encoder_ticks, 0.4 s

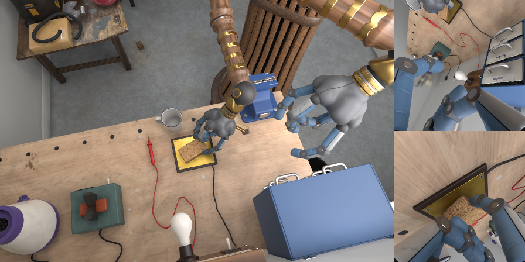R joints -7 20 -44 65 -23 -70 82, 700 26 47, 55 -24 -80, 72 -35 60, 0, tips 0 32 116, 39 2 187, 0 -8 151, -39 2 186. L joints -43 79 102 124 -35 -104 -128, 681 267 446, 55 -37 -74, -45 62 -65, 0, tips 0 -35 117, 53 0 179, 0 3 155, -52 0 179. Torso joints 695. Camera 991 217 1047, -30 -22 -93, -54 84 -3
1971,2276,1547,2792,1784,1249,2977,0,0,32,116,39,2,187,0,-8,151,-39,2,186,1554,2945,3214,3460,1646,861,593,0,0,-35,117,53,0,179,0,3,155,-52,0,179,695

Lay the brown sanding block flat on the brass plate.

1955,2271,1531,2761,1713,1269,3043,0,0,33,118,33,2,185,0,-13,146,-33,2,185,1554,2945,3214,3460,1646,862,593,1,0,-35,122,53,0,179,0,8,152,-52,0,179,695
